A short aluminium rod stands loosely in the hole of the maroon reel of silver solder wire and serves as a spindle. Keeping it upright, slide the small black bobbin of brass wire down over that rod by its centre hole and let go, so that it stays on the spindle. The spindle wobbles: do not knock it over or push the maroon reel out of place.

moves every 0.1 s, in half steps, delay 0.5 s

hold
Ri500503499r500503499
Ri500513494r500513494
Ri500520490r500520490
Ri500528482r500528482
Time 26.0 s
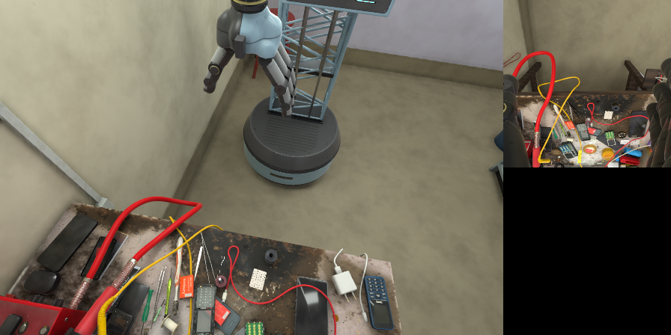C556 R501592361500600499597500474153t500408676i530590678m500590678r470590678e529453450

Ri500522485r500522485
Ri500515489r500515489
Ri500508494r500508494
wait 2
R500502496t500504500m500497500
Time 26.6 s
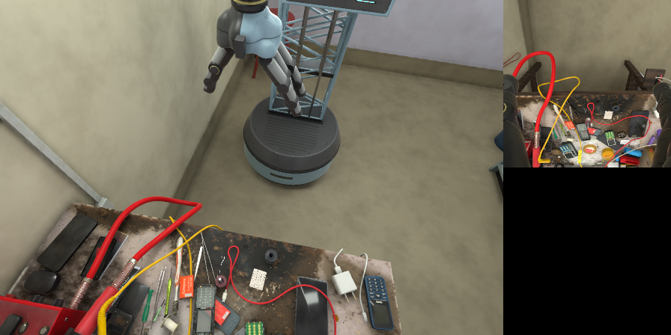C556 R501592360500600499597500474153t500407676i530613666m500590678r470613666e529453450

R502508490498500501500t500507500m500493500
R506522472496500500500t500510500m500490500
R512536450494500500500t500511500m500489500
R516552430492500501500t500510499m500490499
R519560421489500500500t500508499m500489499
R517560417487500501500t500507499m500489499
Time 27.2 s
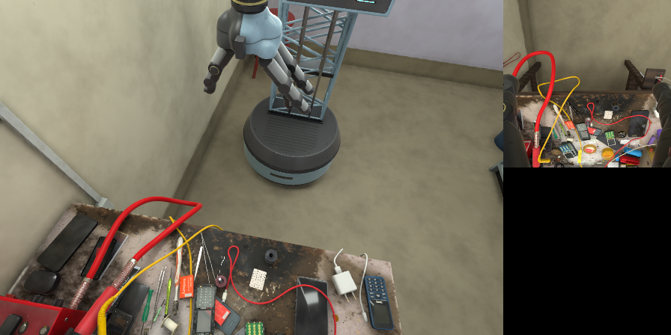C556 R501592360500600499597500474153t500409676i530624658m500588678r470624658e529454449

R517560415484500502500t500506500m500489500
R518562414483500501500t500507500m500489500
R521562415483500501500t500507500m500489500
R517562417483500501500t500508500m500489500
R519562416482500503500t500509500m500488500
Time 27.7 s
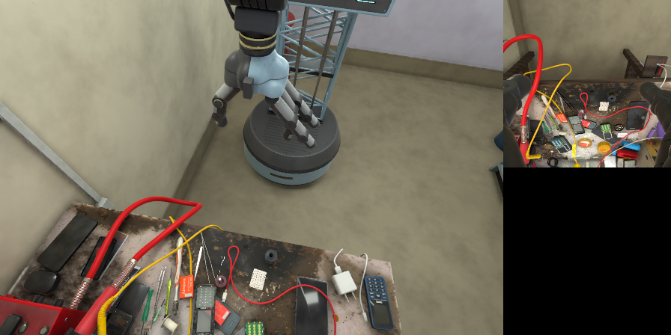C556 R505604344500600493597498474124t500424676i530624658m500571678r470624658e527462438

R519564416484500502500t500509500m500488500
R518568419483500501500t500509500m500489500
R514572425485500500500t500509500m500495500
R512572430486500502500t500509500m500496500
R512568441488500503500t500509500
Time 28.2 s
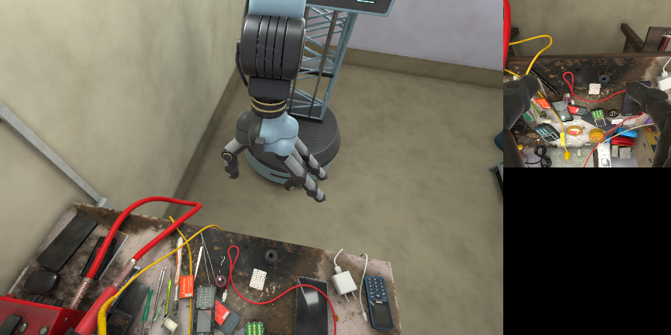C556 R510621320499598480596495474099t500433676i530624658m500555678r470624658e526476423

R511562454492500501500t500509500
R507548471494500500500t500505500m500500501
R503534481t500507499i500499500m500487498r500499500
R501518491t500501500i500501499m500499500r500501499
R498508496t500504500
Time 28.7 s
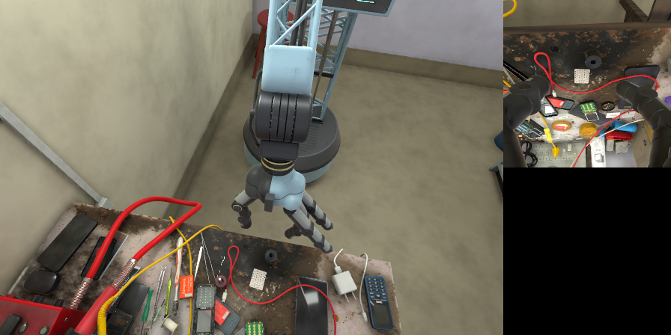C556 R514640300498595469596493474076t500445676i530624658m500544678r470624658e526494408

Rt500503500i500505496r500505496
R500500500
Ri500502498r500502498
hold
hold
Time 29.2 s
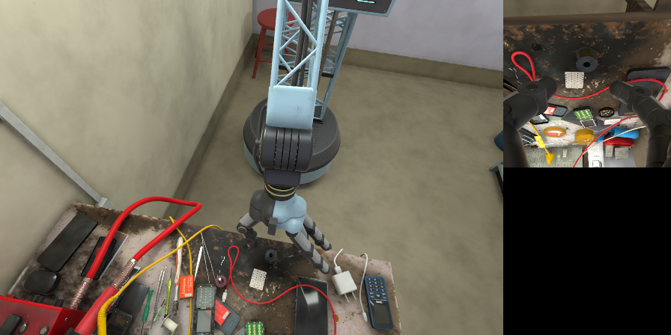C556 R515649294498594466596493474062t500453676i530621660m500537677r470621660e527505402

R500506500t500502500m500498500
R500514500t500505500m500495500
R502524499
R501532497t500505500m500495500
R501536497t500505500m500496500
R500538500t500502500m500496500
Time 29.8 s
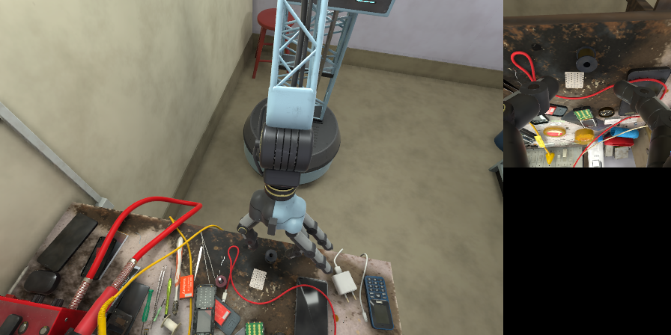C556 R515650293498594466596493474063t500455676i530625657m500541678r470625657e527506402

R500528500t500511498i500495504m500484496r500495504
R500520500t500502500i500500499m500499500r500500499
R499510498t500507499i500498501m500492498r500498501
R499504498t500498501i500503497m500507502r500503497
Ri500502499r500502499
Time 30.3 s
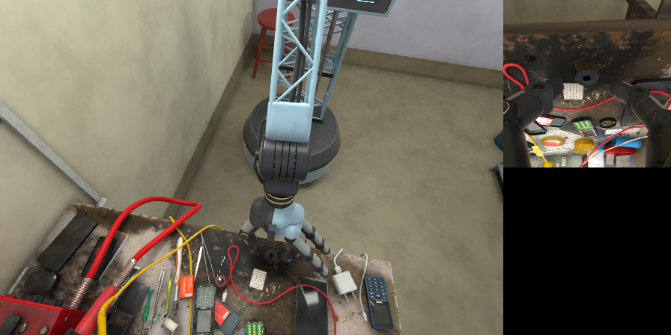C556 R516658293498594466596493474051t500461676i530625657m500535678r470625657e527511399

hold
Ri500501500r500501500
hold
Rt500502500m500499500
Rt500505500m500495500
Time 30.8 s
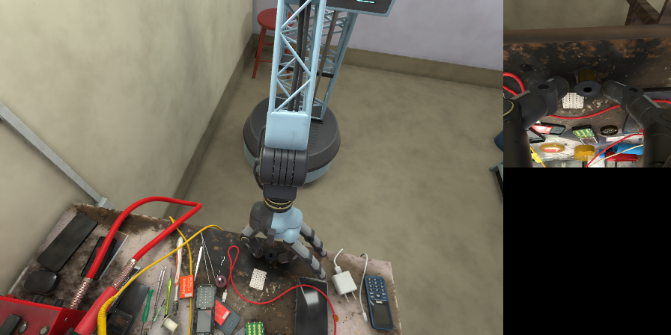C556 R515661293498594466596493474040t500466675i530623658m500529677r470623658e527514398

Rt500509500m500491500
Rt500511500m500489500
Rt500512500m500488500
Rt500505500m500496500
Rt500502499i500499500m500495498r500499500
Rt500505497i500496503m500489495r500496503
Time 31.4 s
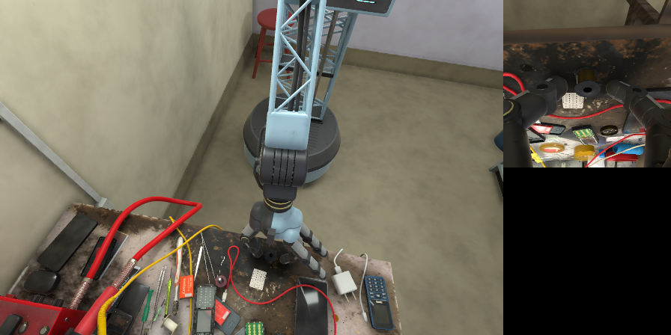C556 R515661293498594466596493474043t500466676i530624658m500532678r470624658e527514398

Rt500508496i500492506m500485494r500492506
R498492501i500492506r500492506
R495480498t500509498i500495504m500489497r500495504
R484456492t500508498i500498502r500498502
R470438484e491474515
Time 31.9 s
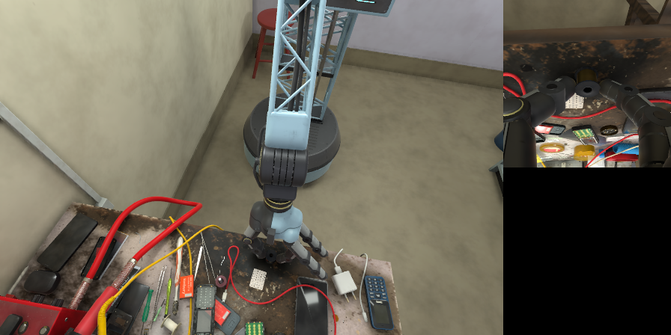C556 R515661293498594466596493474026t500475676i530623658m500524679r470623658e527514398

R449436476i500499500m500488496r500499500
R432448466t500508498i500499501r500499501
R418472460i500497502r500497502
R416490459i500495503r500495503
R424500464i500497502r500497502
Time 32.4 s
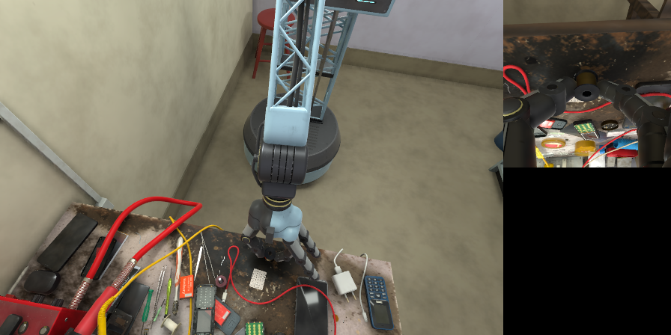C556 R514657292498594465596493474020t500477675i530609669m500520677r470609669e526512399

R439502469
R457502479t500508497i500499501r500499501
R473500487i500499500r500499500
R486500493i500501499r500501499
R494500496498500501500i500503498r500503498
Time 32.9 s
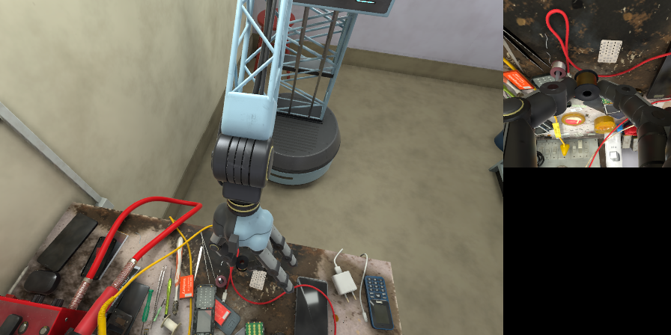C556 R496646283498594466596493475019t500477675i530607671m500520677r470607671e517516401

hold
hold
hold
hold
hold
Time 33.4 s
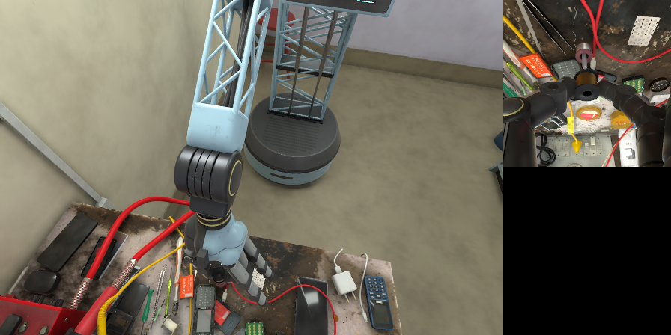C556 R485646278498594466596493475019t500478675i530602674m500520677r470602674e512526400

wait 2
R500502500
R500506500
R500510500
R500510500
R500510500
R500512500
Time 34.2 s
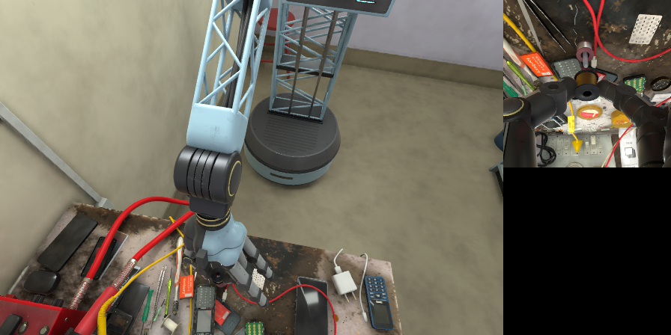C556 R485646278498594465596493475019t500478675i530606671m500520677r470606671e512526400

R500512500
R500512500
R500510500
R501510502
R501510502
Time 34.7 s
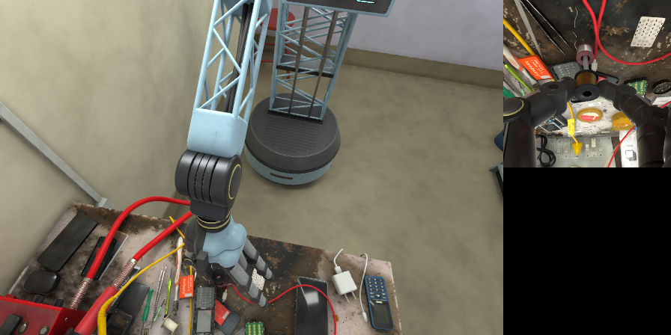C556 R485649278498594465596493475019t500478675i530606671m500520677r470606671e512527400

R500510500
R500510500
R500510500
R500510500
R500510500
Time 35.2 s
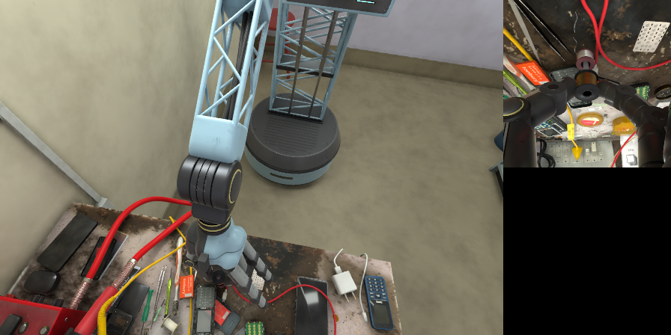C556 R485652278498594465596493475019t500478675i530606671m500520677r470606671e512530399

R500510500
R500508500
R500510500
R500510500
R500508500
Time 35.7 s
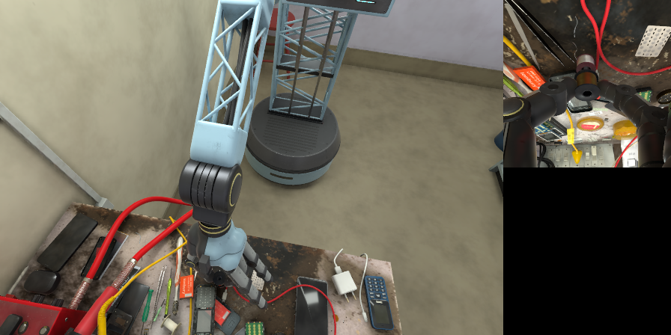C556 R485655278498594465596493475019t500478675i530606671m500520677r470606671e512532399

R500504500
R500504500
R500506500
R501506502
R501500502
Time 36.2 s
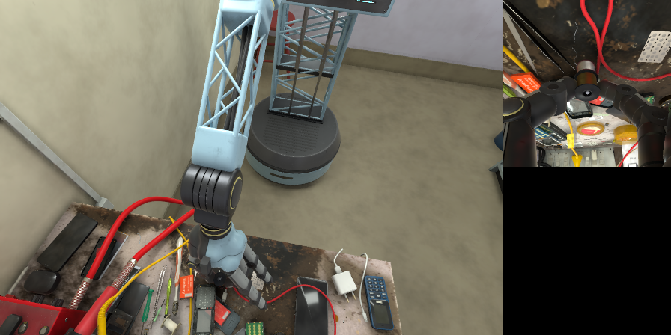C556 R485658278498594465596493475019t500478675i530606671m500520677r470606671e512534398

hold
R500500500
hold
hold
hold
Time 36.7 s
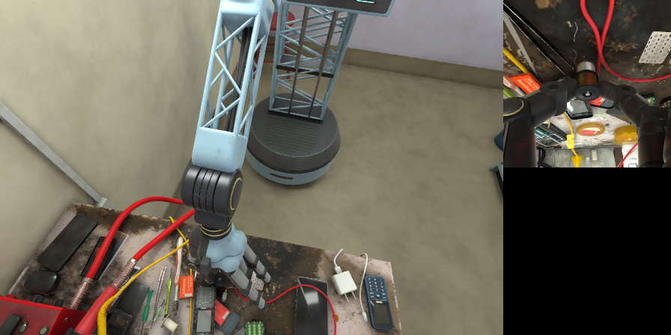C556 R485658278498594465596493475019t500478675i530606671m500520677r470606671e512534398

Rt500504499i500501499m500494498r500501499
Rt500501500i500501500m500499500r500501500
Rt500499500m500501500
hold
Rt500499500i500501499m500500499r500501499
Rt500498500i500499501m500501500r500499501
Rt500494500i500499501m500505500r500499501
Rt500493500i500509494m500507500r500509494
hold
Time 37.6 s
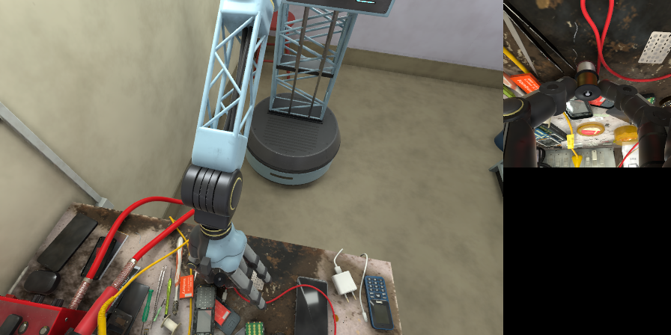C556 R485658278498594465596493475022t500477675i530606672m500522678r470606672e512534398

Ri500515488m500503500r500515488
Ri500510492m500501501r500510492
Ri500509492r500509492
Ri500508493r500508493
Ri500505496r500505496
Ri500505496r500505496
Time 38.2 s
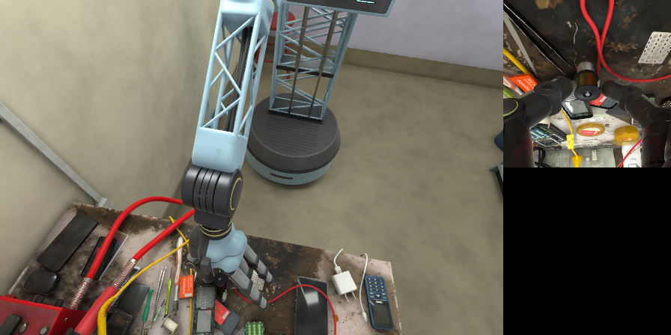C556 R485658278498594465596493475034t500470675i530612668m500528677r470612668e512534398

R500496500t500496501m500504500
R500490500t500492501m500507500
R501472502t500489500m500511500
R501448502t500488500i500502498m500512500r500502498
R506428508t500488500m500512500
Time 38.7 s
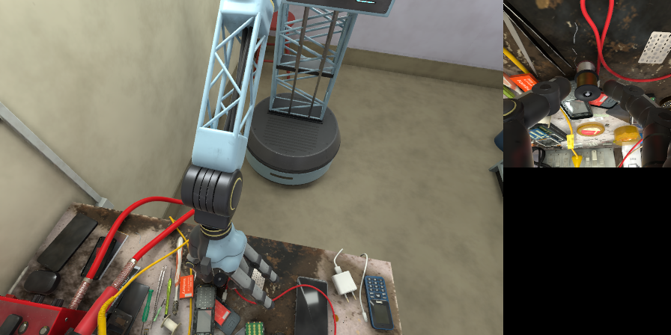C556 R485658278498594465596493475037t500469675i530622660m500529678r470622660e512534398

R514424518t500488500m500512500
R523426529t500487500m500512500
R530432540t500488500m500511500
R530444542
R526454537
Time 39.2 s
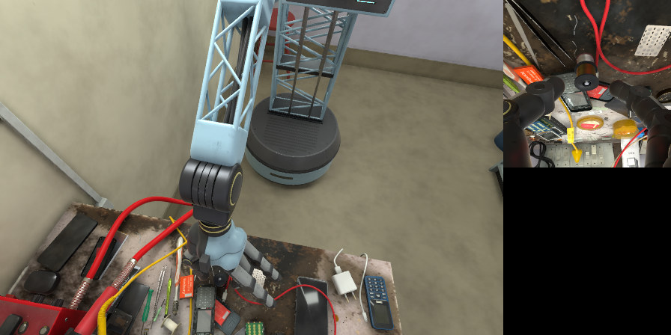C556 R485652278498594465596493475055t500460676i530623659m500538678r470623659e512529399

R522468528
R515478520
R509488511
R504494505
hold
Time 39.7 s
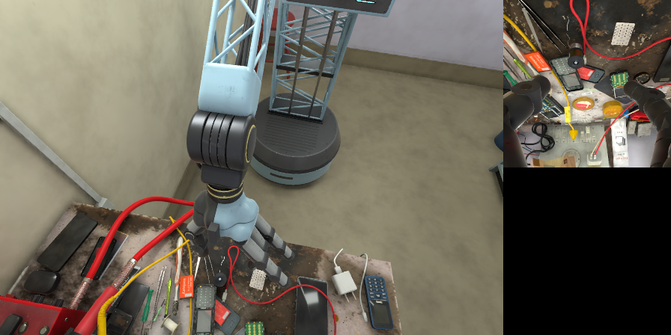C556 R490635285498593465596493475086t500445676i530623659m500554678r470623659e514508406

R500498500
hold
hold
hold
hold
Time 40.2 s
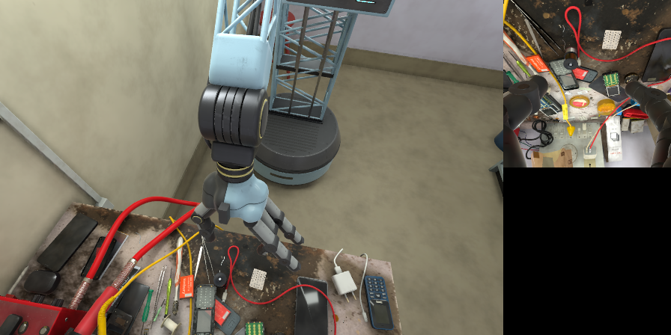C556 R495628291498594465596493475091t500442676i530623659m500556678r470623659e516500409

hold
hold
hold
hold
hold
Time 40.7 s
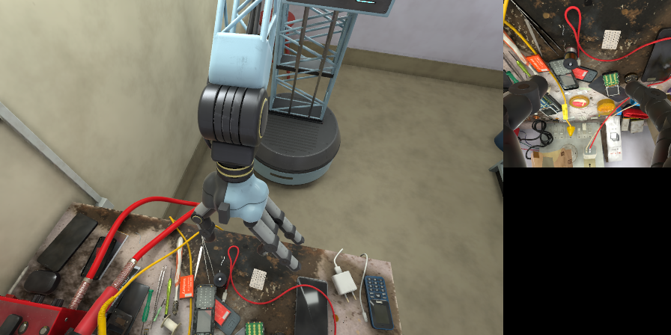C556 R495628291498594465596493475091t500442676i530623659m500556678r470623659e516500410

hold
hold
hold
hold
hold
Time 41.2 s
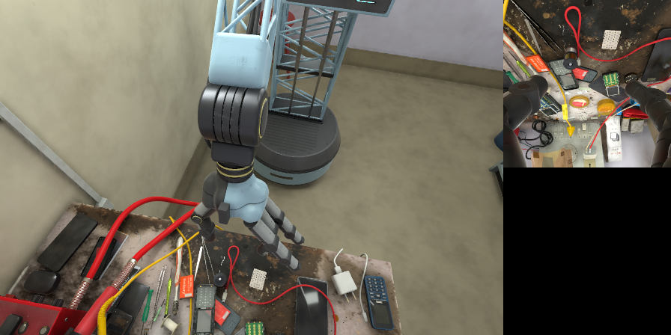C556 R495628291498594465596493475091t500442676i530623659m500556678r470623659e516500410

done
